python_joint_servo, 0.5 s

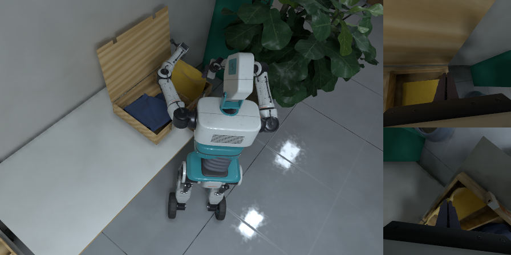R joints 123 -10 -144 74 -46 30 157, 603 64 965, 41 23 -88, -91 18 -37, 3. L joints 89 23 -93 49 67 -60 91, 766 267 965, 56 13 -82, 73 -55 41, 3. Torso joints 375. Base. Camera -931 376 2528, 57 -12 -82, -1 -99 13
right.servo_j([2.139, -0.176, -2.519, 1.291, -0.808, 0.521, 2.735])
right.gripper.move(0.003)
left.servo_j([1.552, 0.410, -1.619, 0.857, 1.173, -1.054, 1.591])
left.gripper.move(0.003)
torso.move(0.375)
base.move(0.000, 0.000, 0.000)

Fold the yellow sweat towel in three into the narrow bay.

right.servo_j([2.084, -0.192, -2.489, 1.283, -0.888, 0.544, 2.781])
right.gripper.move(0.000)
left.servo_j([1.518, 0.488, -1.626, 0.960, 1.158, -1.027, 1.627])
left.gripper.move(0.000)
torso.move(0.376)
